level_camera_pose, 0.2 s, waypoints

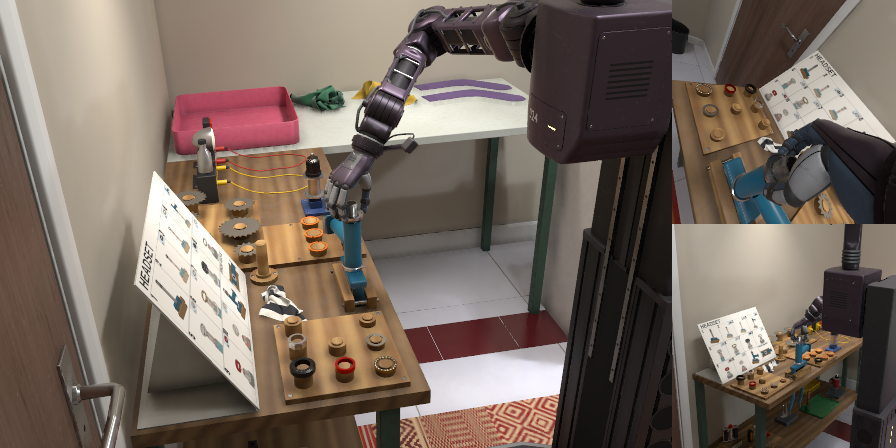R 12 573 1153, 1 100 0, -77 1 -64, 38, tips 13 14 105, 18 64 105, 3 65 106, -10 58 102, -23 69 92. Base. Camera 1557, -2 46 89, 100 4 0
R503643538501600500423501436038t500500500i500500500m500500500r500500500l500500500 B500500500

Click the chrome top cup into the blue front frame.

R503645538501600500423501436022t501517496i499489498m500493498r500499500l500501500
